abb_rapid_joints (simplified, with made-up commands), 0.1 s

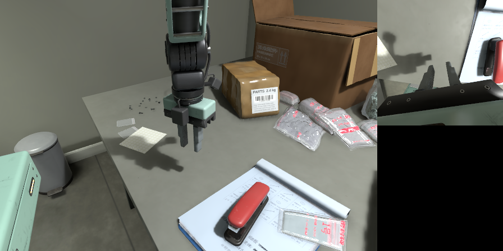R joints -10 45 27 120 -47 26 41, 584 102 103, 0 0 -100, 54 -84 0, 30. Torso joints 716. Camera 413 -331 443, 31 79 -52, 92 -39 -5
MoveAbsJ [-9.8,45.3,26.8,119.7,-47.4,26.1,41.0], v10, fine, tool0;
g_MoveTo 29.8;
Set_torso [716.1];

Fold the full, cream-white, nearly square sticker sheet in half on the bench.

MoveAbsJ [-18.0,47.6,25.9,116.3,-46.7,26.4,45.6], v400, fine, tool0;
g_MoveTo 25.3;
